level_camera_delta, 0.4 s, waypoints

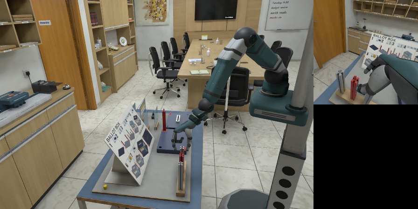R 90 598 816, -8 86 -50, -99 0 16, 24, tips 15 19 125, 15 74 125, 6 43 74. Base. Camera 807, -2 41 91, 100 4 0

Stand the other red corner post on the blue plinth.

R494539477496500501501t500500500i500500500m500500500 B500500500
